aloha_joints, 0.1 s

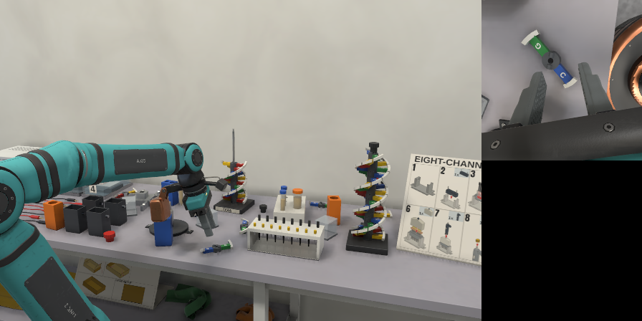R joints -4 -30 131 -11 66 -113, 400 -16 87, 25 -16 -96, -85 -51 -13, 37. Base. Camera -494 -777 590, 78 57 -25, 58 -81 -1
[-0.072, -0.532, 2.285, -0.200, 1.154, -1.964, 0.34, 0.000, 0.000, 0.000]

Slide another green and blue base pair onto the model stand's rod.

[-0.157, -0.558, 2.337, -0.318, 1.059, -2.167, 0.34, 0.000, 0.000, 0.000]
